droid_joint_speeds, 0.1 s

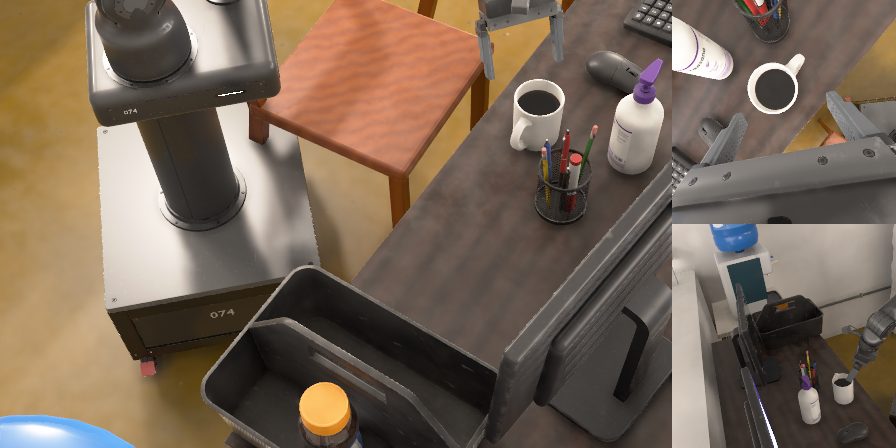R joints -102 41 -42 90 4 45 62, 321 608 148, 44 4 -90, 11 -99 1, 103. Camera 1439 243 1467, -55 2 -83, 16 98 -9

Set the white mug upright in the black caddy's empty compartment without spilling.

[0.07, 0.09, 0.04, -0.09, 0.03, 0.00, -0.01, 0.06]
